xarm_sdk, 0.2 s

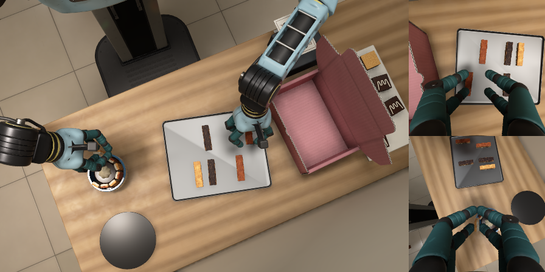R 414 -166 182, 14 42 -89, 93 -36 -2, 0, tips 19 -6 130, 19 7 130, -19 11 132, -19 -11 132. L 492 170 91, 30 -13 -94, -18 -98 8, 27, tips 19 22 131, 19 -22 131, -19 -22 131, -19 22 131. Base. Camera 572 14 1060, -12 6 -99, 36 93 1
right.set_servo_cartesian([414.5, -166.4, 182.1, -178.8, -26.6, 68.6])
right.set_gripper_position(0)
right.move_thumb(18.6, -6.2, 130.3)
right.move_index(18.6, 7.1, 130.4)
right.move_middle(-18.6, 10.8, 131.7)
right.move_ring(-18.6, -11.3, 131.9)
left.set_servo_cartesian([492.2, 169.6, 90.9, 175.3, -18.6, -9.0])
left.set_gripper_position(205)
left.move_thumb(18.6, 21.6, 131.1)
left.move_index(18.6, -21.5, 131.1)
left.move_middle(-18.6, -21.8, 131.3)
left.move_ring(-18.6, 21.7, 131.2)
base.move(0.0, 0.0, 0.0)

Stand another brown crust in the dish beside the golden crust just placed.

right.set_servo_cartesian([410.4, -171.4, 173.4, -179.8, -25.8, 73.9])
right.move_thumb(18.6, -4.3, 129.5)
right.move_index(18.6, 3.6, 128.5)
right.move_middle(-18.6, 3.7, 129.4)
right.move_ring(-18.6, -4.1, 128.8)
left.set_servo_cartesian([493.3, 180.3, 81.4, 179.9, -19.5, -16.1])
left.set_gripper_position(209)
left.move_thumb(18.6, 21.3, 131.3)
left.move_index(18.6, -21.4, 131.0)
left.move_middle(-18.6, -21.4, 130.9)
left.move_ring(-18.6, 21.4, 130.9)
base.move(-0.1, 0.1, 0.0)
